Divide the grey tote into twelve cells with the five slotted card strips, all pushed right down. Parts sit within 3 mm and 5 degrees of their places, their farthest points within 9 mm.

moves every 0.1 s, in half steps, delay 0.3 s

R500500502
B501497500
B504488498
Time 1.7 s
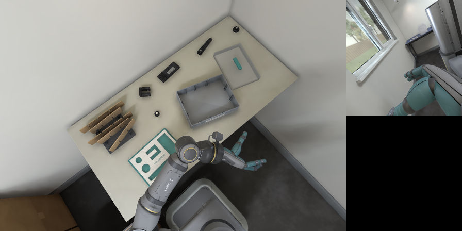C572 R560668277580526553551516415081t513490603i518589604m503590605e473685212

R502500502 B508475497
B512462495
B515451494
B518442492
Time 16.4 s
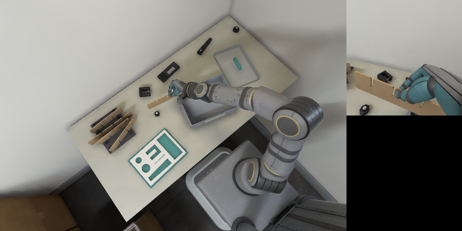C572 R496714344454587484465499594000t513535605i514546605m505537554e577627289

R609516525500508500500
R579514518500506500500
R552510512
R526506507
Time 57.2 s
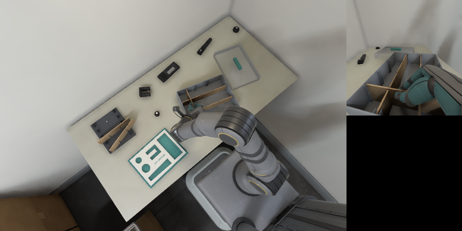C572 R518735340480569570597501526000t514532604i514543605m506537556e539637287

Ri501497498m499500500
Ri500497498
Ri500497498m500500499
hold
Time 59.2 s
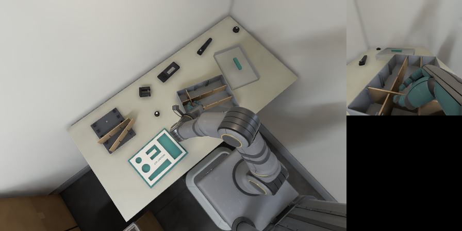C572 R518731340479569569596501527006t513526605i513551605m506537560e541634285

R403486468508438504500m500500501
R403490468508440506500
R403492468508440508500
R403494470506440508500
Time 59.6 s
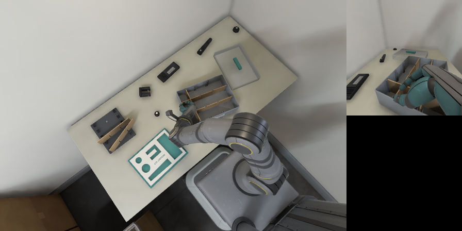C572 R505725335462568563586501551004t513527605i513552605m506537561e544630279

R403496470506438506500
R403498472504438506500
R401498472502438504500
R401500472500438500500
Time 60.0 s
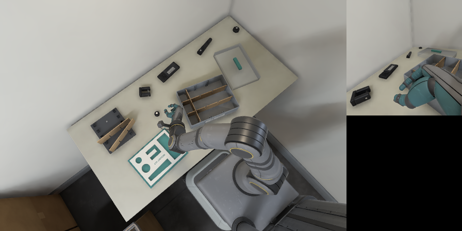C572 R487723329439563548562501578005t513527605i513552605m506537562e543630277

R399500471500438498500
R399500471500438496500
R399502473498438494500
R399504473498438492500
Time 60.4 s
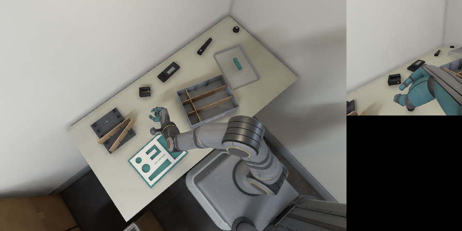C572 R470723323424561523530500595005t513527605i513552605m506537562e541631279

R399506473500438490500
R397510471502438492500
R397512471502438494500
R407516476502446496500
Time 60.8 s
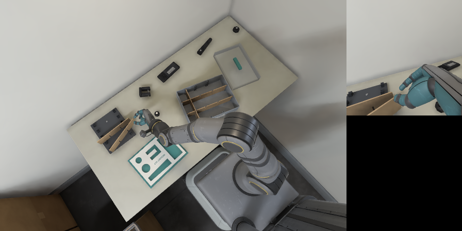C572 R454723318423563498498500600005t513527605i513552605m506537562e539634282

R423516483500454498500
R445512488500466500500
R464508494500478500500
R482504499500488500500
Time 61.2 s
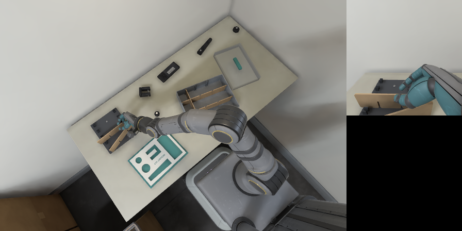C572 R434725311433568470458500591005t513527605i513552605m506537562e535643290

hold
hold
hold
hold
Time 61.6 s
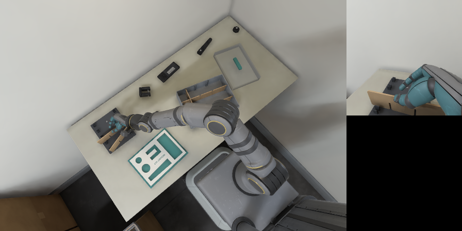C572 R427727309440569460444500583005t513527605i513552605m506537562e533651296

hold
R496502498500502502500
R494506496
R494514494
R498518498
R500522500
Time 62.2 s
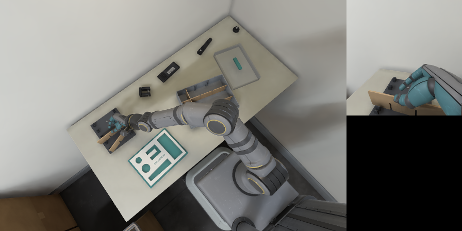C572 R426728309440568459444500583005t513527605i513552605m506537562e533651297

R502520502
R502516500
R502510500
hold
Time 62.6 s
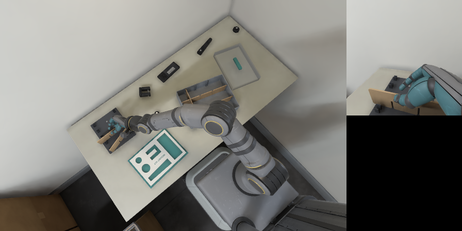C572 R425731308439568459444500583005t513527605i513552605m506537562e532653297

hold
hold
Rt500506500i500496500
hold
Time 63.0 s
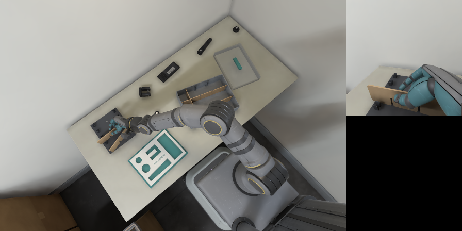C572 R425733308439568459444499583005t513527605i513552605m506537562e531655298

Rt500506500i500495500
Rt500506500i501495500
Ri501495500
R500500502t500503499i500498499
Rt501506497i501494497m500499499
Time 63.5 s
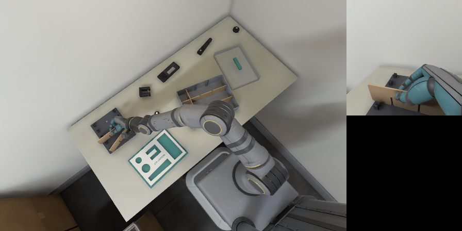C572 R425733308439568459444499583000t513532605i513548605m506537562e531655298

Rt501508497i501493497m500500497
R502496500t500509497i501492497
R502492500m500500497
R502482500m500500497
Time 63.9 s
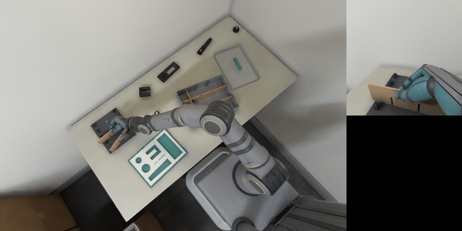C572 R425733308439568459444499583000t513534605i514546606m506537562e531655298

R502474502
R502460502
R502448502t501508498m500500497
R500440500
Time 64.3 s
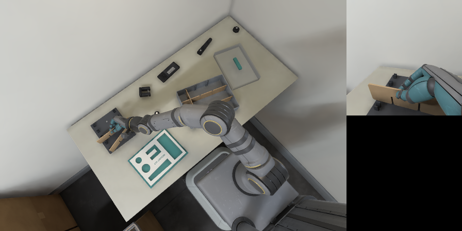C572 R425732308439568459444499583000t512535605i514546605m506537558e531654297

R500436500
R500440500
R502452502
R502468502
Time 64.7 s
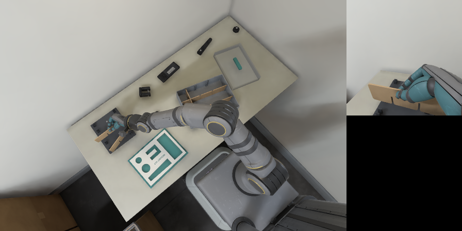C572 R425724308439568460444499583000t512535605i514546605m506537555e533649295

hold
hold
hold
R510498502498504500500
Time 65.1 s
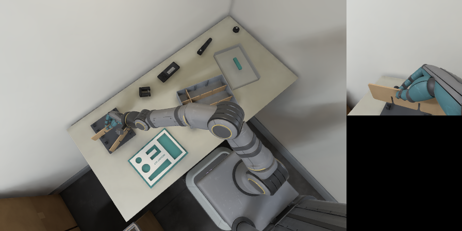C572 R425716308439568460444499583000t512535605i514546605m506537554e535644293

R522496507498510500500
R542494512500520500500
R561494519500530500500
R585492526500542500500
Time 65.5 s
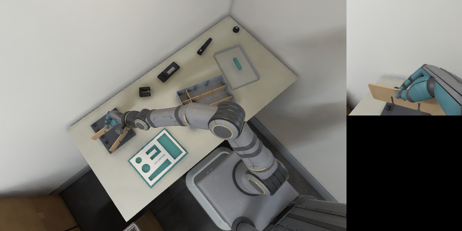C572 R426715308439568460445500584000t512535605i514546605m506537554e535644293

R601492533500552500500
R612490537500558500500
R614492539500560498500
R616492539500560498500
